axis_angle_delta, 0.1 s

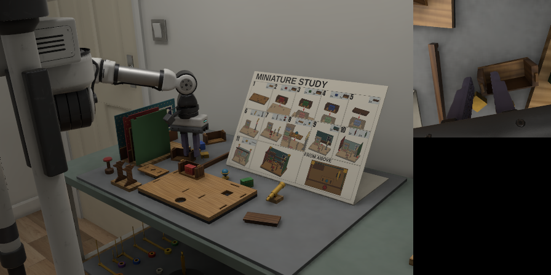R 696 139 42, 1 0 -100, -32 95 0, 26. Base. Camera -173 -848 543, 65 68 -33, 71 -70 -7

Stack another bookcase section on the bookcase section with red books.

position: 0.0 0.0 -0.3; rotation: -0.09 -0.97 -0.21 0.1
base: 0.0 0.0 0.0
